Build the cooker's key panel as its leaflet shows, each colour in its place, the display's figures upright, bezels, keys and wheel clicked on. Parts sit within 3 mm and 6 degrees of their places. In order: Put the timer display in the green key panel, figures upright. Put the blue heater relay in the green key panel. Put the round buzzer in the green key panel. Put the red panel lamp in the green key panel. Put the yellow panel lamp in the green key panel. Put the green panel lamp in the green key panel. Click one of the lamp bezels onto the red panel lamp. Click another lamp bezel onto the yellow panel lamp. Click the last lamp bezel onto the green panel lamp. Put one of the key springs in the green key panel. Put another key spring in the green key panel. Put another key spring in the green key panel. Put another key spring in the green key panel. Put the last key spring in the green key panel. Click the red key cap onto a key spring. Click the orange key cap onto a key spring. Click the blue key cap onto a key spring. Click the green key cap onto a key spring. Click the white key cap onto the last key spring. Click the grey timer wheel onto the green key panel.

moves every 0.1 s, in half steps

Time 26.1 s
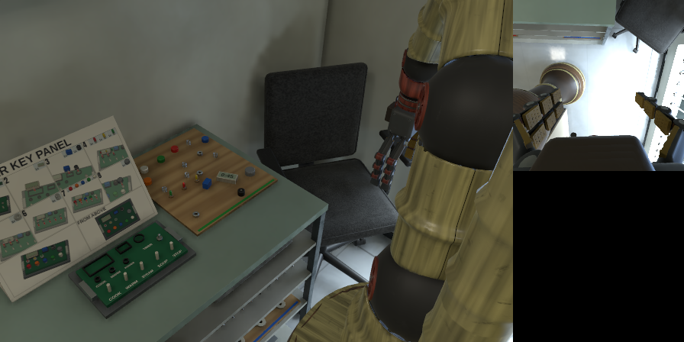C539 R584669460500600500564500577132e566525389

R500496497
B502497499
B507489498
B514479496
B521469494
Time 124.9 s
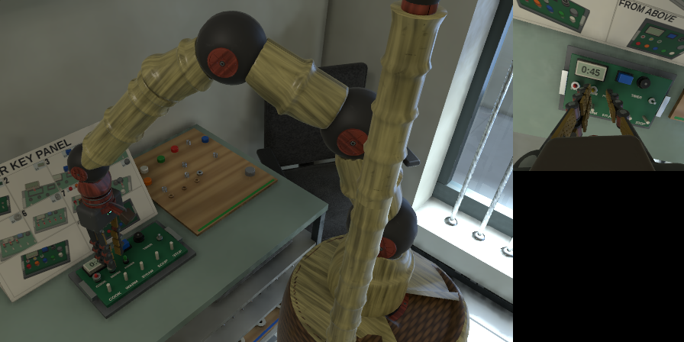C539 R419717439499600500548500588030e494577419

R536492548500528500500
R542496556500534500500
R543496560500536500500
R542498561500536500500
R542498561500536500500
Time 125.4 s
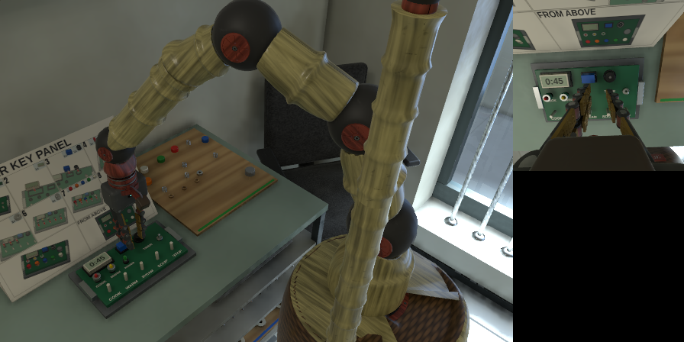C539 R429717454499600500573501569030e500574426

R540496562502538499500
R540496562500538497500
R537498562499536498500
R536498563500536500500
R536496563502536499500
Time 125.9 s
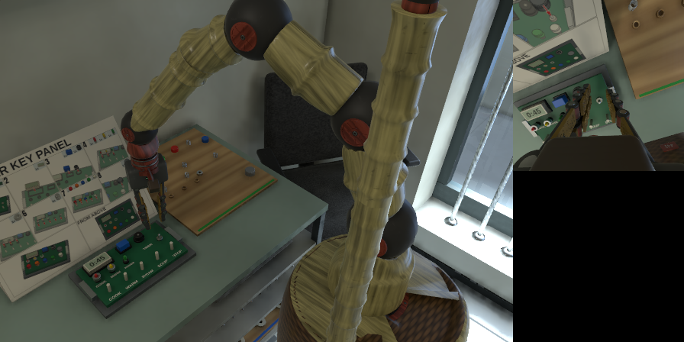C539 R439717471499600499592501540030e505574434

R536496563502538499500
R534496565502538499500
R533496566503536500500
R531496567503536500500
R531496567500536500500
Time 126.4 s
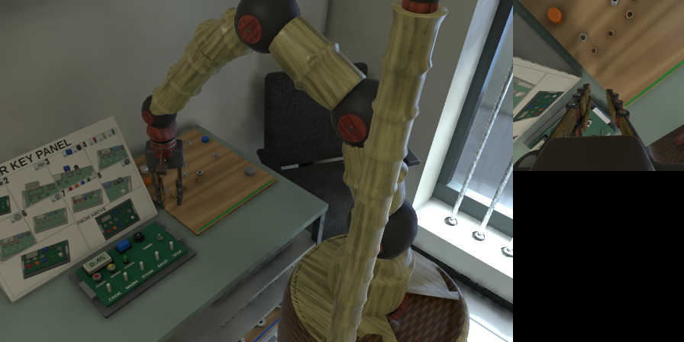C539 R447717489500600500600500507030e508574442

R529496568500538500500
R528498567500538500500
R527498568502536499500
R527496568502536499500
R525496569502536499500
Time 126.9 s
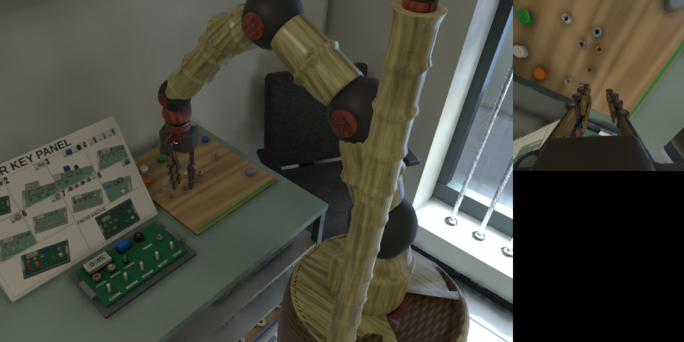C539 R454717507500600499596500472030e511577452

R525496569500536500500
R523498570501538502500
R522498571503538500500
R520502565502534499500
R516508558502530499500
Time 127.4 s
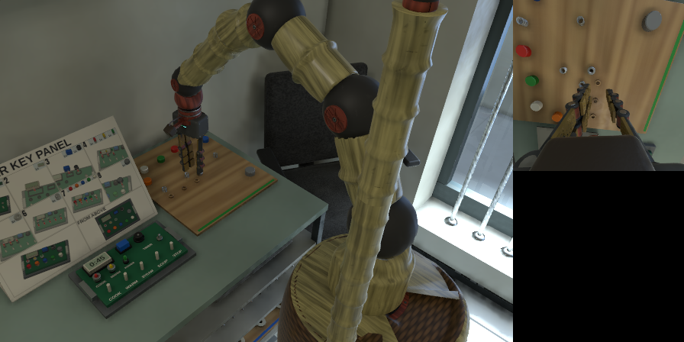C539 R459718525500600499582500442030e513582462

R515514549500526500500
R510514540501520502500
R509510528503516500500
R506504518502510499500
R503498510
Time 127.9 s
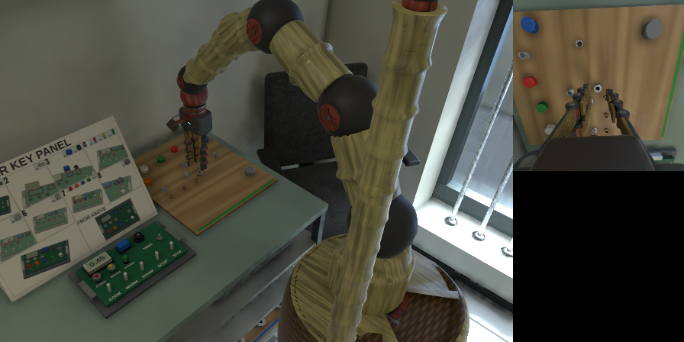C539 R461721534500600500572500431030e513587468

R502496503501502502500
hold
R502496496500500500500
hold
hold
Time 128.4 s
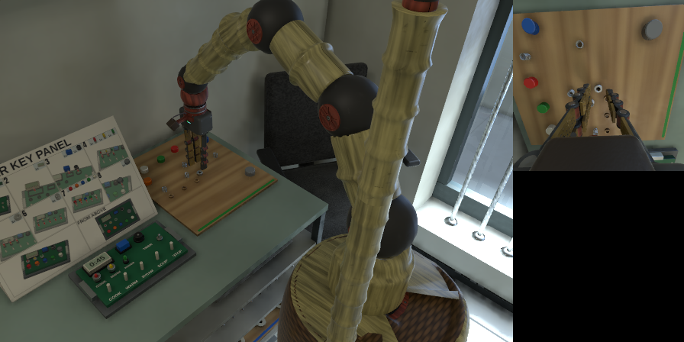C539 R461721534500600500572500430030e513587468

R502504499
R502510499
R502520499
R502526499
R502526499
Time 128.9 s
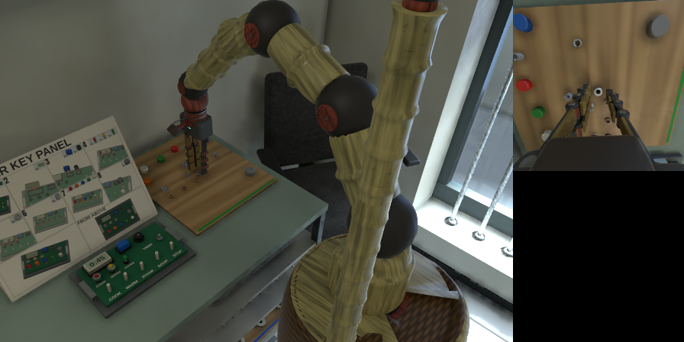C539 R461725534500600499572500430030e512590469

R500518500
R502510499
R503506498
R502502499
hold
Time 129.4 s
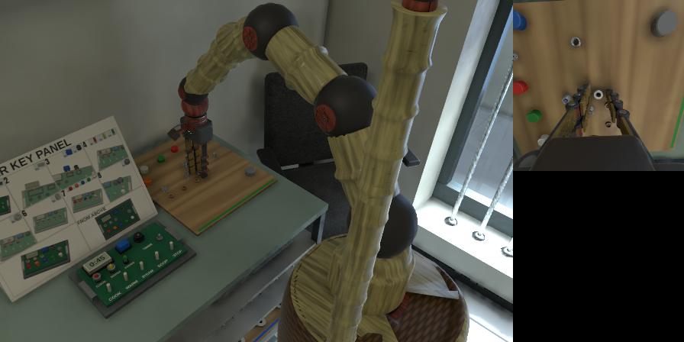C539 R461729534500600500572500430030e511592471

hold
R502496499500500500479
hold
hold
hold
hold
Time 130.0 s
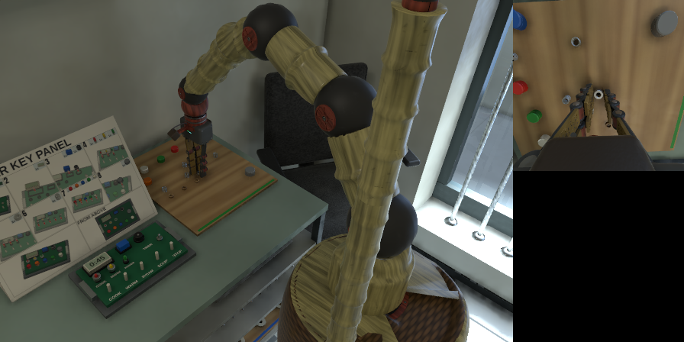C539 R461729534500600500572500430017e511592471

hold
hold
hold
hold
hold
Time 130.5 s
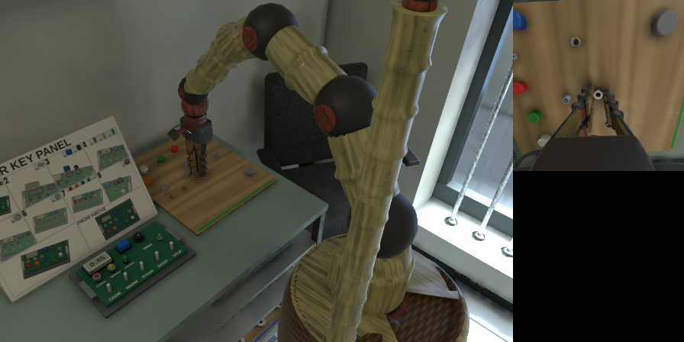C539 R461729534500600500572500430016e511592471

R502494499
R502488499
R502478499
R500466497
R500454493500496500500
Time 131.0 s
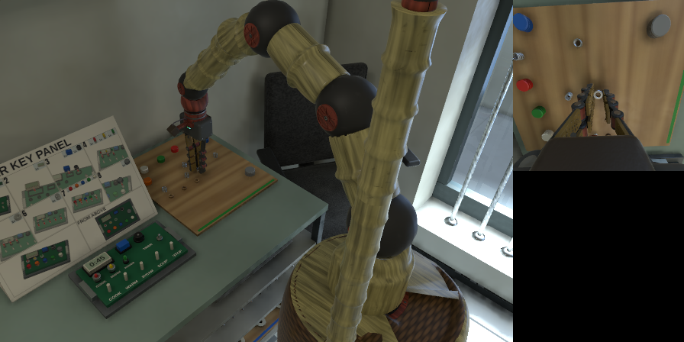C539 R461724534500600500572500430016e512590469

R497454482500490500500
R490460470500484500500
R483470458500476500500
R479478446500468500500
R478488439500464500500
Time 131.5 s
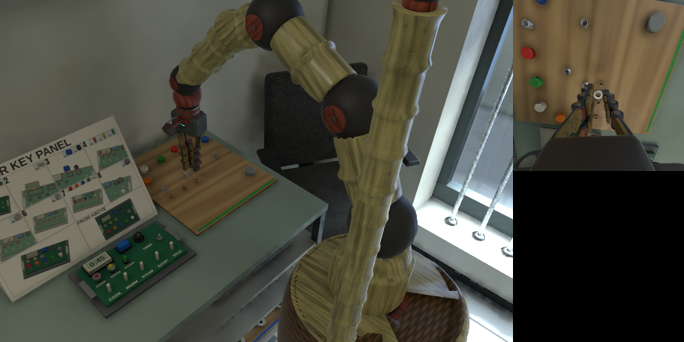C539 R457717524500600500585500447016e512583462

R477494437500462500500
R476498438498462501500
R477498437497464500500
R476496438498464501500
R478496439498462501500
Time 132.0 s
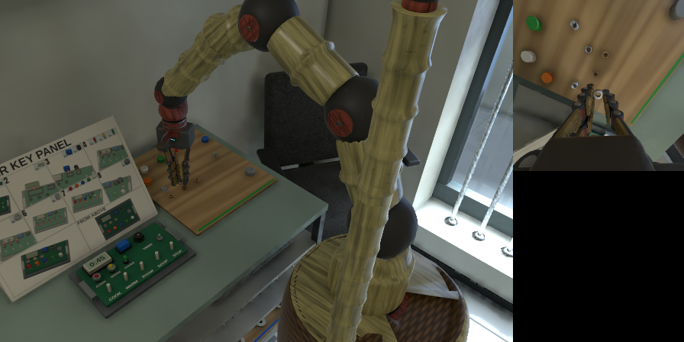C539 R450717507500600500598500479016e510579453

R478496439500462500500
R477496437500464500500
R477498437498464501500
R478498439498462501500
R478498439498462501500
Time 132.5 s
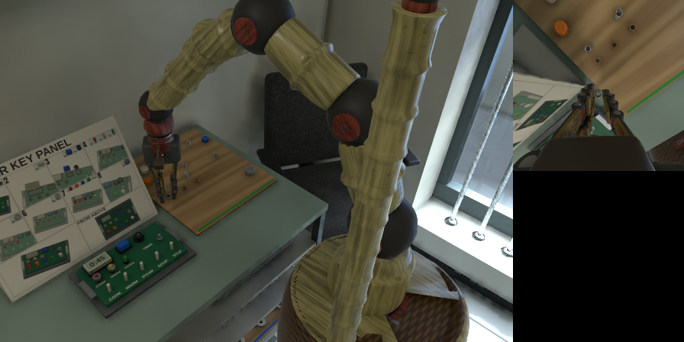C539 R443717490500600500599500515016e507577445

R478496439498464501500
R477496440500464500500
R478496439500462500500
R477496437498462501500
R478496439498464501500
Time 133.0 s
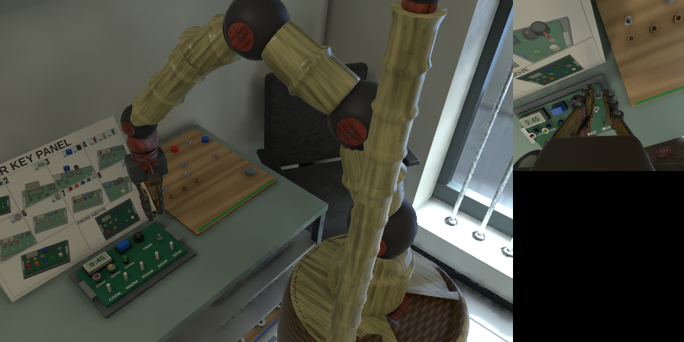C539 R436716474500600500588500547016e504575437

R478498439498464501500
R477498440498464501500
R477496440500462500500
R478496439500462500500
R478496439498464501500
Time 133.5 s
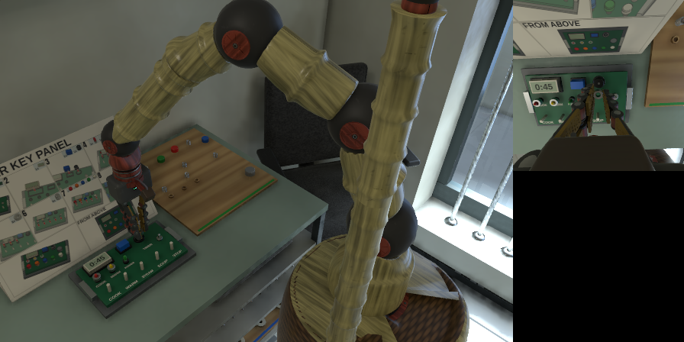C539 R430717457500600501567500574016e501575429

R480496440498464501500
R480496445498466501500
R484496452500472500500
R487500463500478500500
R491502472498482501500
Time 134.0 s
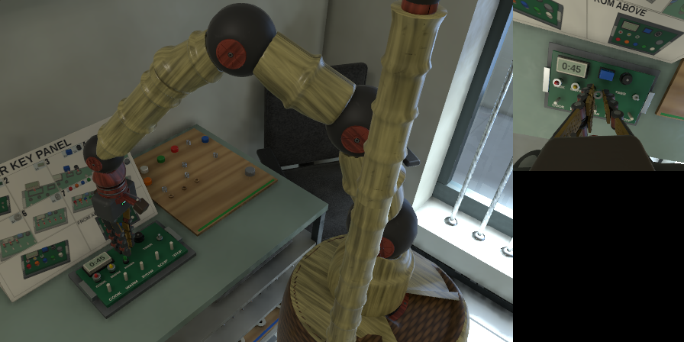C539 R424717444500600501545499589016e498575423

R494504482498488501500
R497504490498494501500
R501502494
hold
hold
R503500500
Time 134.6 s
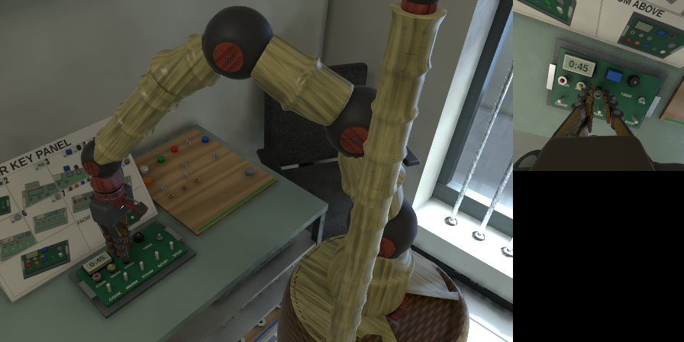C539 R423718442499600500541501591016e497576422

R504504502
R504508502
R503512500
R503514500
R502512499
